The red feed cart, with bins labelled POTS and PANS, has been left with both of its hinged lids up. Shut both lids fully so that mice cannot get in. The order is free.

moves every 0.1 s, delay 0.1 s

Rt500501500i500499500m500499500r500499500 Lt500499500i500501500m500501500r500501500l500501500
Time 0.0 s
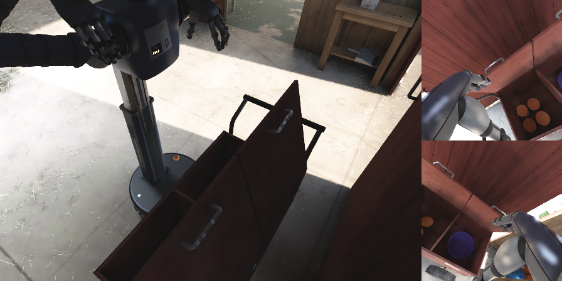C548 R426587400500600500583500444096t515488623i521606624m504606625r487607622l472604602e345590401 L489608449500600500417500556096t515512623i521394624m504394625r487393622l472396602e521563525

R503502496t500509501i500491501m500491500r500491500l500493504 L504501498t500491501i500509501m500509500r500509500l500507504
R508505490499500499500t500511501i500487501m500488500r500488500l500491505 L509501495t500489501i500513501m500512500r500512500l500508504
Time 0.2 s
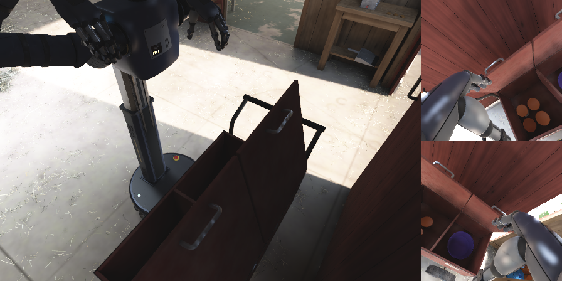C548 R427588400500600500583500444096t515491624i521602625m504604625r487604622l472603603e345590401 L489608449500600500417500556096t515509624i521398625m504396625r487396622l472398603e522564525

R516508481499500498500t500515501i500486501m500488500r500488500l501491504 L516503490t500485501i500514501m500512500r500512500
R522512473499500498500t500513500i500488500m500488500r500488500l501490504 L523504486499500499500t500487500i500512500m500512500r500512500l501507503
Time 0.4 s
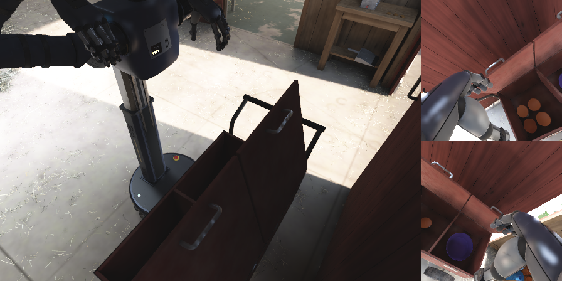C548 R430589396501600499583498444079t515500624i521592626m504595625r488595622l472596607e346591399 L493608448500600500417500556079t515500624i521408626m504405625r487405622l472403606e523565524

R526515467498500497500t500512500i500489500m500488500r500488500l500492503 L529506483t500488500i500511500m500512500r500512500l501508503
R529517464497500497500t500513500i500489500m500488500r500488500l500487502 L532506481t500487500i500511500m500512500r500512500l500516502
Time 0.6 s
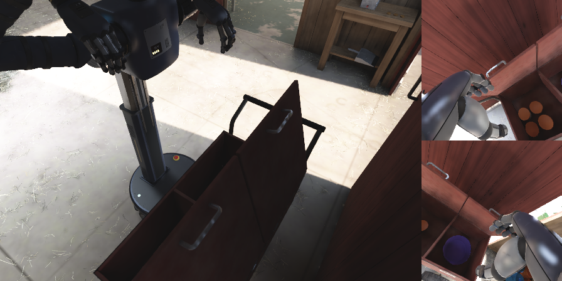C548 R436593389503600498583496444063t515508624i521585626m504587625r488587622l472590609e349592397 L499610444501600499417501556063t515492624i521415626m504413625r488412622l473408608e525567524

R531517462497500497500t500512500i500488500m500488500r500488500l500488500 L533506481499500499500t500488500i500512500m500512500r500512500l500515501
R531518462497500496500t500510500i500489500m500488500r500488500l500490499 L533507481t500490500i500511500m500512500r500512500l500511500
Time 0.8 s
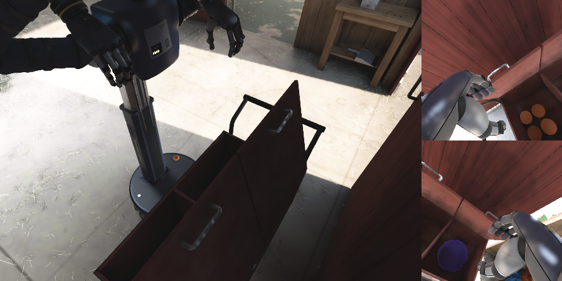C548 R443596381505600496583494445049t515515624i521578626m504580625r488580622l473581610e351592394 L506611440501600499417501556049t515485625i521422626m504420625r488420622l472420609e527570523

R530518462497500496500t500503500i500494500m500495500r500495500l500498499 L533508481499500498500t500497500i500506500m500505500r500505500
R530518462497500496500t500502500i500497500m500495500r500496500l500496500 L533508481t500498500i500503500m500505500r500504500l500504500
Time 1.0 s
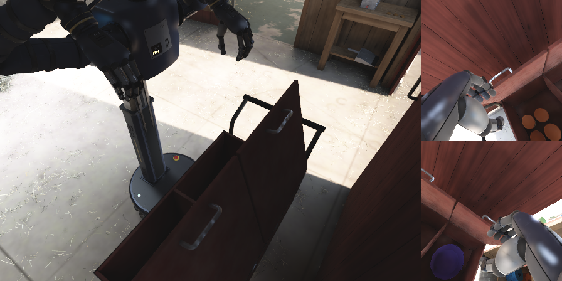C548 R449600373508600495583490445038t515520624i521572626m504574625r488574622l472577609e354591392 L514613435502600499417503556038t515480624i521428626m504426625r488426622l473423609e528573522

R530519462497500496500t500503500 L532508481499500499500t500497500m500502500r500502500
R531520462498500496500i500497499m500498499 L532509481499499499500t500497499i500503499
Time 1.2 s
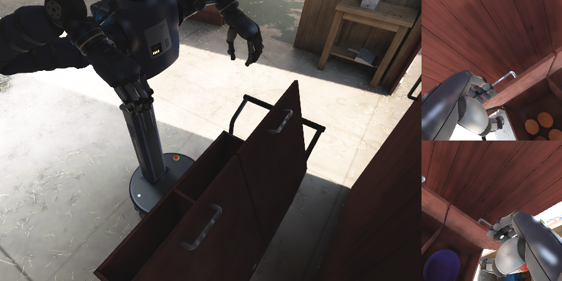C548 R456605364510599493583487445036t515520624i521572626m504572625r488573622l472575609e357589391 L521614431503600498417503556037t515480624i521429626m504428625r488427622l472426609e529575521

R531521462497500496500t501510498i500494499m500497499 L532511481t501490498i500506499m500503499
R530521463497500495500t500501500i500501500m500500501 L532512481499500499500t500499500i500499500m500501500
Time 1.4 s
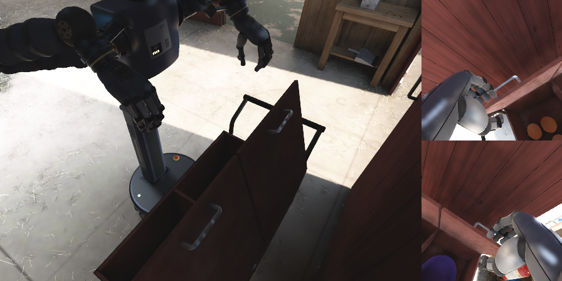C548 R463609356513599492582485445031t515524624i521569625m504571625r488572622l472574609e361587389 L528617427503600498417504555031t515476624i521431625m504429625r488428622l472426609e530578519

R530522464497500495500m500500501 L531513482499500498500
R530523464497500496500 L530514482498500498500m500499500
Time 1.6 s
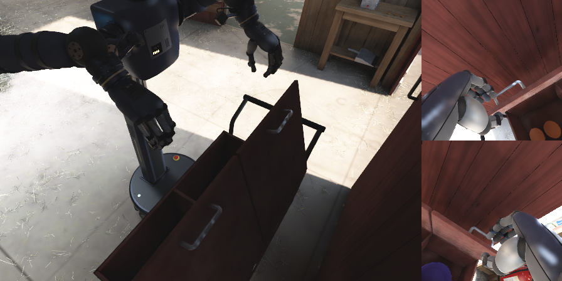C548 R470614348516598490582481446031t515524624i521570625m504571626r488572622l472574609e366585387 L535620423504600498417505555031t515476624i521430625m504430625r488428622l472426609e531581517

R530525465497500496500i500501500 L530517482i500499500m500499500
R529526466497500496500 L529520483499500499500
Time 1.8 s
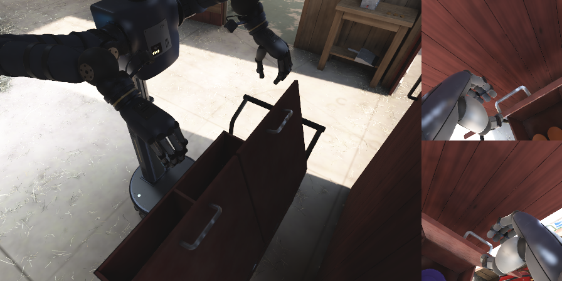C548 R476620340518598488582478446033t515523624i521572625m504571626r488572622l472574609e372583385 L542623419505600497417506555033t515477624i521428625m504429625r488428622l472426609e532584515

R528528468497500496500 L526523485
R526529471498500496500 L522525487499500499500
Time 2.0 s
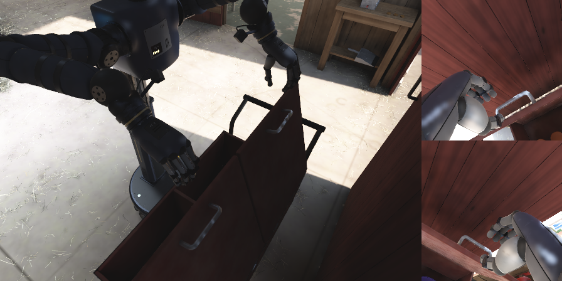C548 R483626333520597486581475447033t515523624i521571625m504571626r488572622l472574609e379583383 L548628416506600497417507555033t515477624i521429625m504429625r488428622l472426609e532588512

R522529476498500496500 L516525490
R518528482498500496500 L511523494499500499500
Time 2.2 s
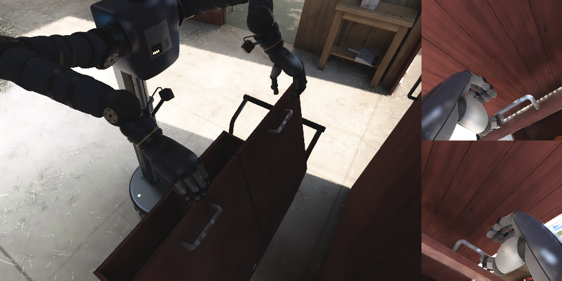C548 R488633328522596485581473447033t515523624i521571625m504571626r488572622l472574609e385584381 L552634413506600496417507555033t515477624i521429625m504429625r488428622l472426609e533591510

R513523488498500497500 L507520497
R508518493498500498500 L503515499
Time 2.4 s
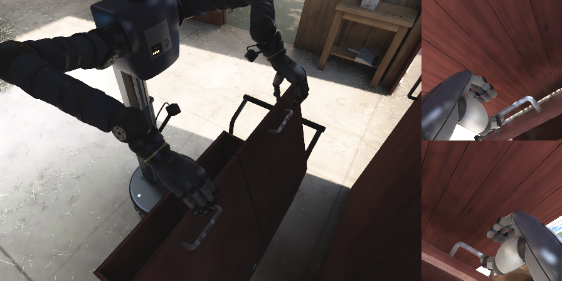C548 R491639325524596484580471448033t515523624i521571625m504571626r488572622l472574609e389586379 L554639412507600496417508555033t515477624i521429625m504429625r488428622l472426609e533594510

R505511498 L501510500
R502505500
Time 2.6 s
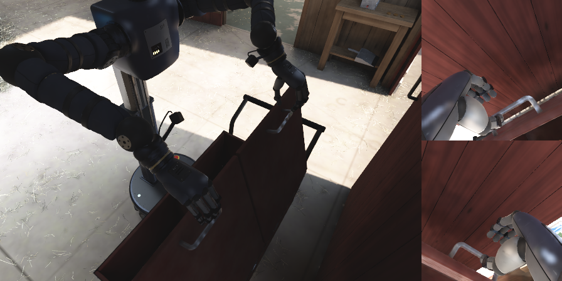C548 R492641324525595483580470448033t515523624i521571625m504571626r488572622l472574609e390586379 L554641412507600496417508555033t515477624i521429625m504429625r488428622l472426609e534595510

hold
hold
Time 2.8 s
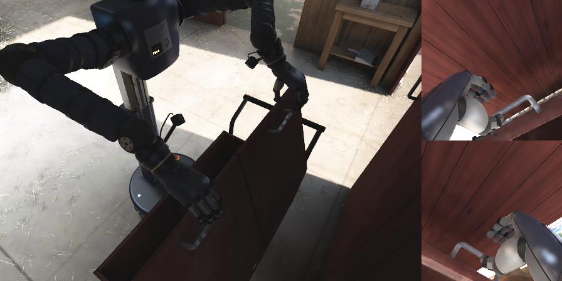C548 R492642324525595483580470448033t515523624i521571625m504571626r488572622l472574609e391586379 L554641412507600496417508555033t515477624i521429625m504429625r488428622l472426609e534595510

hold
hold
R502508497500501499500 L503509497
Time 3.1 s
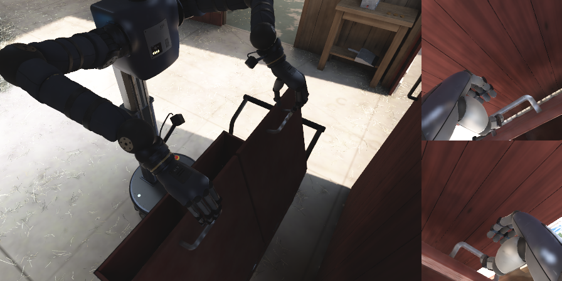C548 R492642324525595483580469448033t515523624i521571625m504571626r488572622l472574609e391586379 L554641412507600495417508555033t515477624i521429625m504429625r488428622l472426609e534595510

R505516494 L505518495
R508524493 L505525494
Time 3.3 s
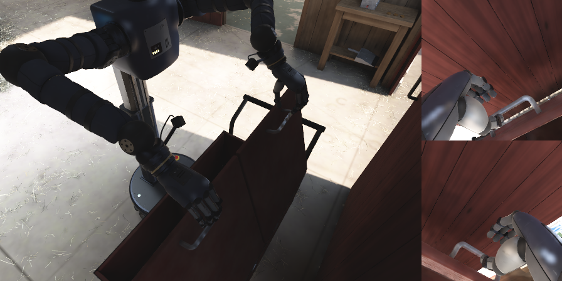C548 R493645323526595483579469447033t515523624i521571625m504571626r488572622l472574609e392587378 L555645411507600495417508555033t515477624i521429625m504429625r488428622l472426609e534597508

R509527493t500504500i500496500m500495500r500495500l500496500 L504528495t500496500i500504500m500504500r500504500l500504500
R507525494t500505500i500495500m500494500l500495500 L503527497t500495500i500505500m500505500r500505500l500505500
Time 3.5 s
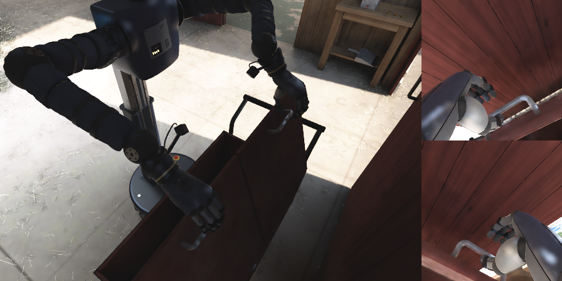C548 R495651321526595483579469447032t515523624i521571625m504570626r488571622l472573609e396588377 L556651410507600496417508555032t515477624i521429625m504429625r488429622l472427609e534600507

R505520497t500505500i500495500m500494500r500495500l500495500 L502521500i500505500m500505500r500505500l500505500
R502514500t500504500i500495500m500494500r500495500l500495500 L499514501t500496500i500505500m500505500r500505500l500505500
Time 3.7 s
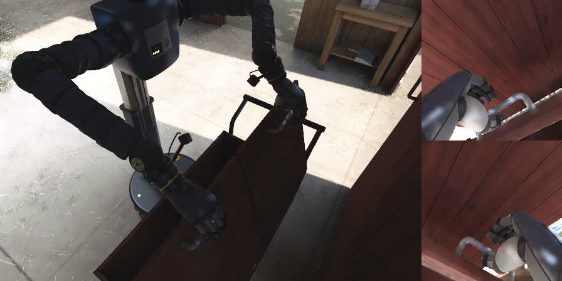C548 R497656320526595483579469447024t515527624i521567625m504565626r488567622l472570609e399590377 L556656410507600496417508555025t515473624i521433625m504433625r488433622l472431609e534603507

R499509501t500504500i500495500m500494500r500495500l500495500 L498509502499500499500t500496500i500505500m500505500r500505500l500505500
R498505501t500504500i500495500m500494500r500495500l500495500 L498505502i500505500m500505500r500505500l500505500
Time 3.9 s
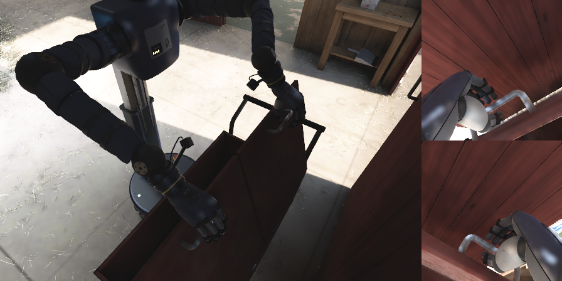C548 R496658320526595483579469447018t515529624i521564625m504562626r488564622l472566609e400590377 L556658410507600495417509555020t515471624i521436625m504436625r488436622l472434609e535604507

Rt500504500i500495500m500494499r500494500l500495500 Lt500496500i500505500m500505500r500505500l500505500
Rt500504500i500495500m500494499r500494500l500495500 Lt500496500i500505500m500505500r500505500l500505500
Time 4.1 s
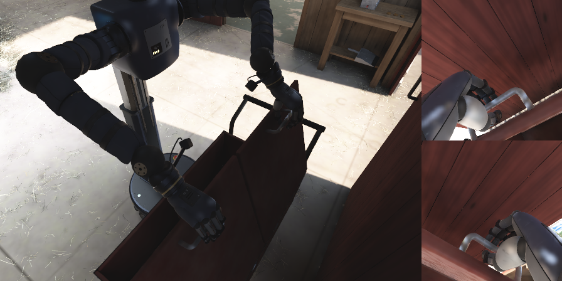C548 R496658320526595483579469447013t515532624i521561625m504558626r488561622l472563609e400590377 L556659410508600495417509555015t515469624i521439625m504439625r488439622l472437609e535604507

Rt500505500i500495500m500494500r500494500l500495500 Lt500496500i500505500m500505500r500505500l500505500
Rt500505500i500495500m500495500r500494500l500495500 Lt500496500i500505500m500505500r500505500l500505500
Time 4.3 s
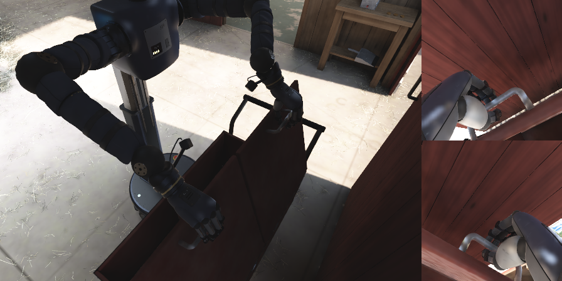C548 R496659320526595483579469447007t515534625i521558626m504554625r488557622l472560609e400590377 L556659410508600495417509555009t516466624i521442626m504442625r488442622l472440609e535604507

Rt499500500i500495500m500496500r500494500l500495500e497506498 Lt499496500i500505500m500505500r500505500l500505500
Ri500494500l500495500e494509497 Lt499496500i500506500m500505500r500505500l501505500
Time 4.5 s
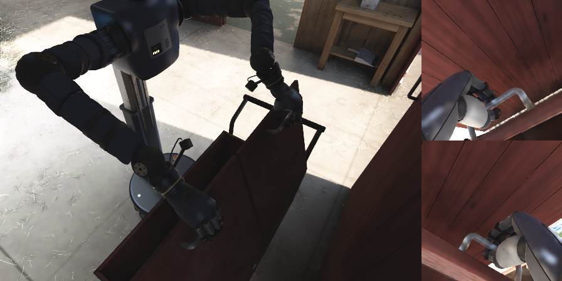C548 R496659321526595483579469447004t515534625i521555626m504552625r487553622l472557609e399591376 L556659410507600495417509555004t515464624i521445626m504445625r488445622l472443609e535604507

Rt501509497i500497498m500499499r500495500l501493500e493512496 Lm500504500r500504500l501503500
R498500502500500501500t502523491i499491495m500496497 L498501502t501487495i499507497m500502498r500505500
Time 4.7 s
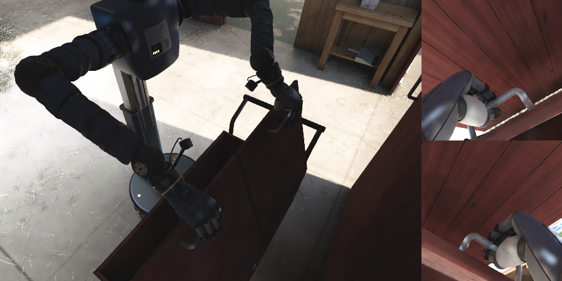C548 R496658320526595483579469447001t515534625i521551625m504551625r487551622l472554609e398593376 L556658410508600495417509555001t515464625i521448626m504448625r487447622l472445610e535604507

R491503506t505536483i499486492m501492496 L492503506501500501500t504471487i499514493m500505496r501505498l501502499
R483505512501500501500t505538479i499484491m501491495r501493497l501495498 L484505512t506461477i498519488m501508494r501507497l501503499
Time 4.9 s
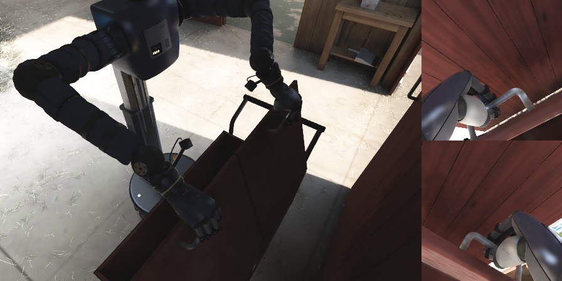C548 R495659321525595483580470448000t515539623i522550623m504548623r487550623l472554610e396593376 L554659411507600496417508556000t515461624i521450625m504450624r487449622l472444610e535604508

R474508518502501501500l502494498 L474508518501500501500t505464479i498518490m501507496r501507497l501504499
R467512523502501502500t504534481l502493497 L466512523501500502500t505465480r501506497e505495511
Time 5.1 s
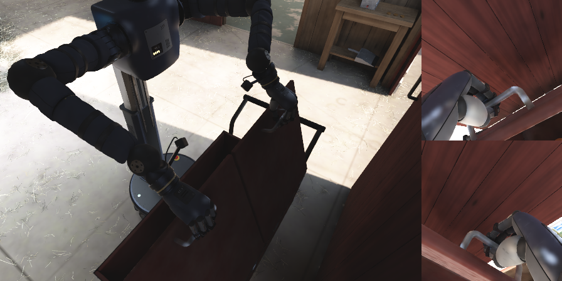C548 R490662325524596484580471448000t515541623i521549623m505546623r487548622l472555610e390594376 L550662415506600497418507556000t515458622i522450624m505452622r487450622l472443610e536603510

R460517527503501503500t505534481r501495498 L461516527501499503500t505467482i497518491m500506497l501507498
R458521529503501503500 L459520529502499503500
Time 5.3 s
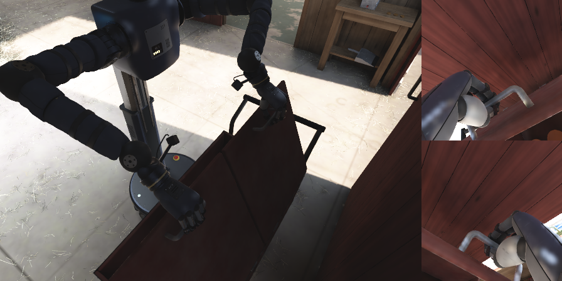C548 R482666330521597485581474447000t515541623i520549623m505546622r487548622l472555610e381597377 L541666420504600497418505556000t515458622i522450624m505452622r488450621l472443610e538602513

R458524528503501502500l502494498 L459524528502499503500
R460526527504501502500r501496498 L460526527502499503500r501504498l502507498
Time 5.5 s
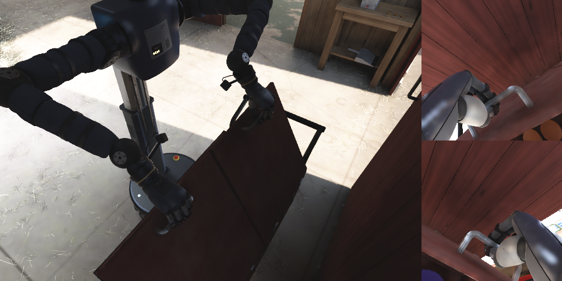C548 R473671336519597486582476447000t515540623i520549623m505546622r487548622l472554610e370605379 L533671426503600499418503557000t515458623i522451624m505453622r488451621l472444610e539604515

R462529526504501503500 L461529527502499503500t505466481
R464531526503501503500e460576526 L463531526502498503500
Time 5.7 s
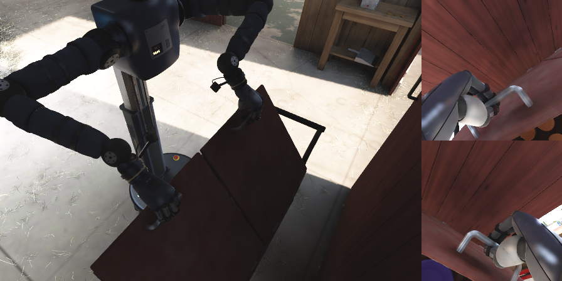C548 R464678341517598488582479447000t515541623i520549623m505546622r487547622l472555610e360619383 L524678432501600500418500557000t515458623i522451624m505453622r488451621l472444610e539606515

R464533525503501503500i500484492e469568531 L464533524502498504500
R465536524503502504500e475548531 L466536523501499504500
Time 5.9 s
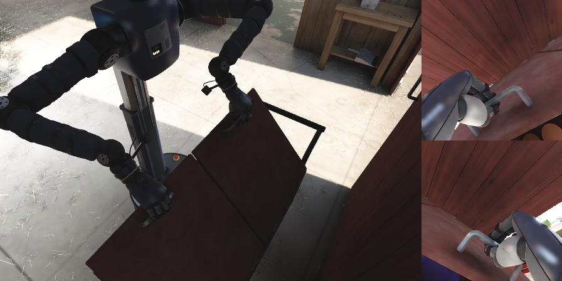C548 R457686347515598490583482447000t515541623i520549623m505546622r487547622l472555610e353634389 L517686436498600502417497556000t515458623i522451624m505453622r488451621l472443610e539610514

R468537522503502504500 L468538523501499503500l503508497
R469540521503501503500r501496498l503493498 L470540521502499503500t505468482r500502499
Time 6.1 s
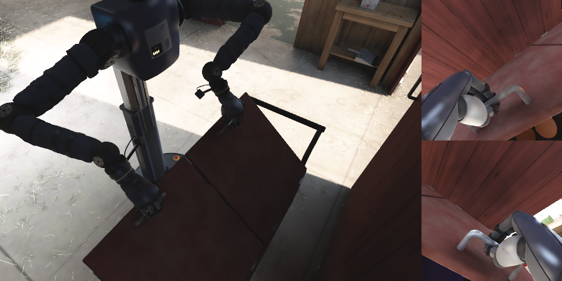C548 R450695351512599491583485446000t515541623i520549623m505546622r487547622l471555610e348642395 L510694441496600502417495556000t515457622i522450624m505453622r489452620l472444610e539615512

R471542520503501503500t506535480 L472542519502499503500
R473543519503502503500r501496498l501495498e488508517 L473544518502499503500
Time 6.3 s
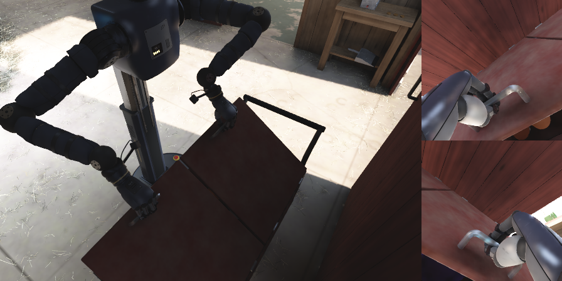C548 R444704355510599493583488446000t515542623i520550623m505546622r487546621l472555610e345646401 L504704445494600504418492556000t515457622i522451624m505453622r488453620l472444610e538622510

R475545517503502503500i500483491m500494497e492501510 L476545517502499503500
R477547515503501503500 L478547515502499502500
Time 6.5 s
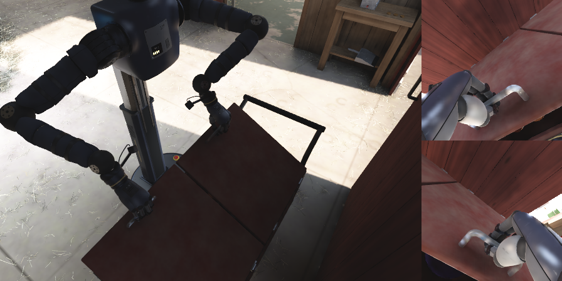C548 R439714359507600495583491445000t515543623i520550624m506546622r487546621l471555610e343646403 L498714449491599506418490556000t515457622i522450624m505453622r488453620l472444609e536629509

R479549514503501503500 L481548514502499502500t506467480i498517491r500501499l503506498
R482549512502501503500e503511504 L483548512502499503500i498517492l503505498e489541500
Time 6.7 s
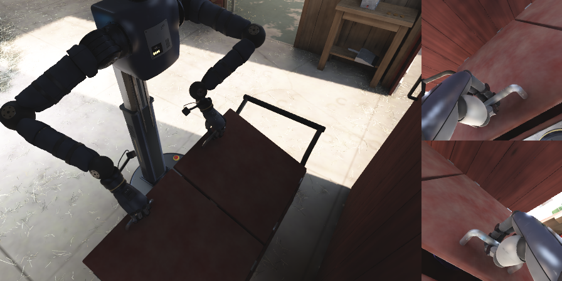C548 R435725361505600497584494446000t516543623i520550624m507546623r488545621l471555610e343649404 L494725451490599507418487556000t515456622i521450624m505453622r488454620l472445609e534637507

R485546510502501503500e505512501 L487545509e489544507
R489541508502501503500e506516504 L490540507501499502500t506468481i499519491m500506497l502504498e489536506
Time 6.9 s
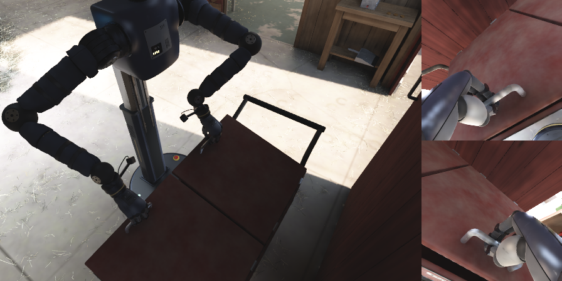C548 R432736363503600498584497446000t516543623i520550624m507546623r488545620l471555610e344651404 L491736453488599508418485556000t514456622i520449625m505452622r488454619l473445609e532647509

R491534506502502502500 L493533505501499502500
R493527504501501502500 L496526504501499501500l501503499
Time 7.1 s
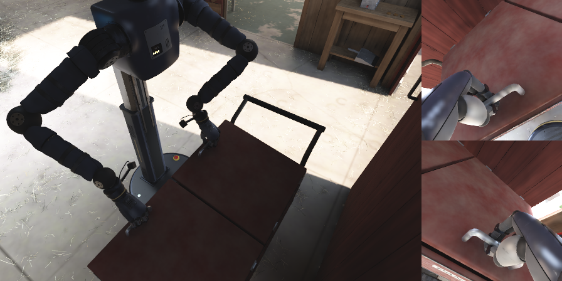C548 R430743365501600500584499445000t516543623i520550624m507546623r488544620l471555610e346655405 L489743455486599509419483556000t514456622i521450625m505452622r488454619l473445609e529652509

R495521503 L497520502t506468481
R496515502 L498514501l500503499
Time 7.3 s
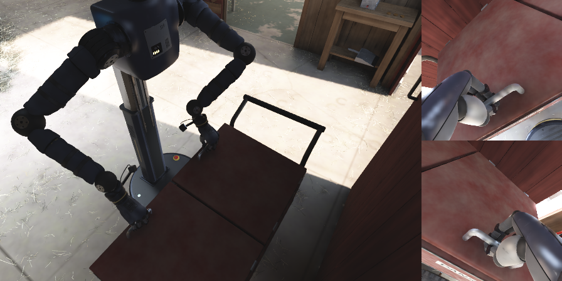C548 R429748365500600500584500446000t516543623i520550624m507546623r488544620l471555610e347657406 L488748455486598510418483555000t514455622i521450625m504452622r488454619l473445609e528655509

R497510501500502500500 L499509501
R497508501l502496499 L500507501
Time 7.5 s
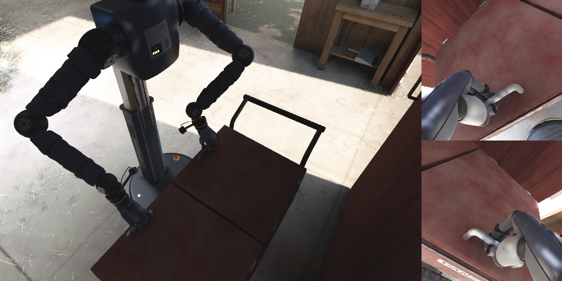C548 R429751366500600500584500445000t516543623i520550624m507546623r488544620l471555610e348659406 L488751455486599510418483555000t514455622i521450625m504452622r488454619l473445609e527657509

R497506501 L500506500t507468481
R497506501 L500505500
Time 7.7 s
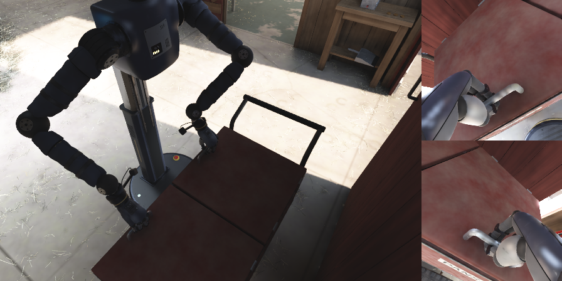C548 R429752366500600500584500445000t516543623i520550624m507546623r488544620l471555610e348660407 L488753455486599510418483555000t514455622i521450625m504452622r488454619l473445609e526658509

R498506501 L500505500
R498506500 L500505500l500503499
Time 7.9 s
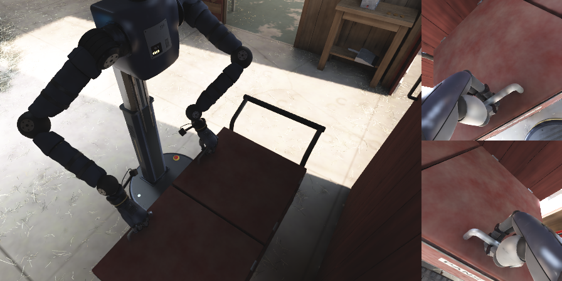C548 R429754366500600500584500445000t516543623i520550624m507546623r488544620l471555610e348661407 L488754456486599509418483555000t514455622i521450625m504452622r488454619l473445609e526659509

R498506500 L500505501
R498506500 L500505501m500507497
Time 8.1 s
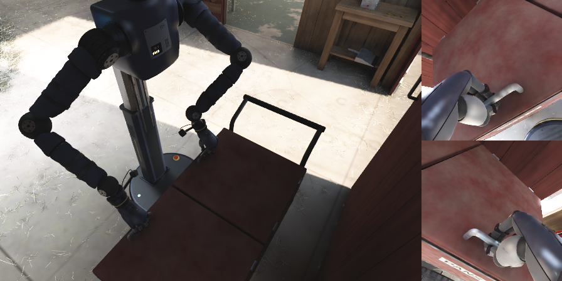C548 R429756366500600500584500445000t516543623i520550624m507546623r488544620l471555610e349662407 L488755456486599509418483555000t514455622i521449625m504452622r488454619l472445609e525659509

R499506500 L500506500
R499506500e502502499 L500506501t507468481
